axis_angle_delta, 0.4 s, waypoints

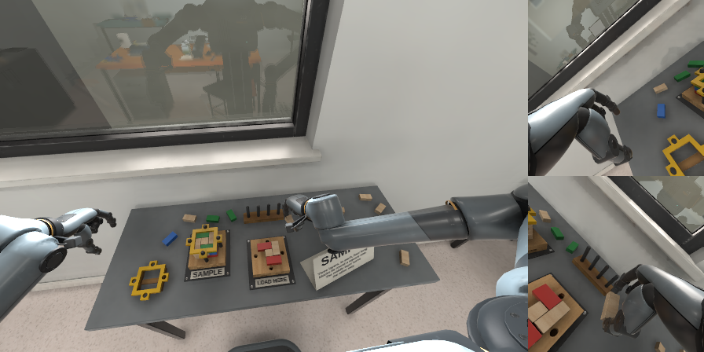R 482 -156 916, -1 0 -100, 98 19 -1, 28, tips 16 15 123, 26 74 125, 6 44 65, -13 41 58. L 453 395 997, 0 -1 -100, -100 1 0, 40, tips 17 -7 124, 27 -85 125, 6 -43 75, -13 -41 66. Base. Camera 129 -11 1518, 68 -9 -72, -13 -99 0

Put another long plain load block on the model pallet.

right position: -6.7 7.6 0.1; rotation: -0.04 0.00 -1.00 12.8; gripper: 1.3; thumb: 0.2 1.4 -0.2; index: -0.1 -1.4 -0.3; middle: 0.0 0.1 -0.1; ring: 0.0 0.1 -0.1
left position: 0.0 0.0 0.0; rotation: -0.17 -0.55 0.82 0.7; gripper: 4.1; thumb: 0.0 0.1 0.0; index: 0.0 0.0 0.0; middle: 0.0 0.0 0.0; ring: 0.0 0.0 0.0
